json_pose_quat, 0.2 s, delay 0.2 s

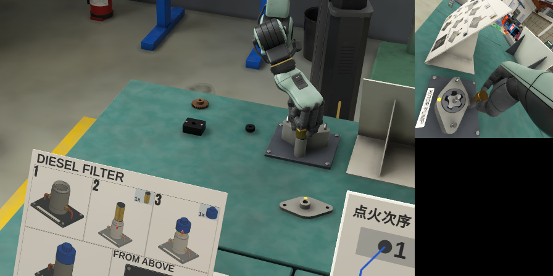R 42 448 95, 0 0 -100, -66 75 0, 14, tips 18 33 149, 22 77 150, 8 54 84, -13 51 75. Base. Camera 312 1957 1099, -1 -82 -57, -100 0 2
{"arm": {"position": [0.042, 0.448, 0.095], "rotation": [0.000, -0.355, 0.935, 0.002], "gripper": 0.014, "thumb": [0.018, 0.033, 0.149], "index": [0.022, 0.077, 0.150], "middle": [0.008, 0.054, 0.084], "ring": [-0.013, 0.051, 0.075]}, "base": [0.000, 0.000, 0.000]}

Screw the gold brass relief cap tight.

{"arm": {"position": [0.042, 0.447, 0.096], "rotation": [0.001, -0.355, 0.935, 0.001], "gripper": 0.021, "thumb": [0.015, 0.028, 0.149], "index": [0.025, 0.083, 0.150], "middle": [0.008, 0.054, 0.083]}}
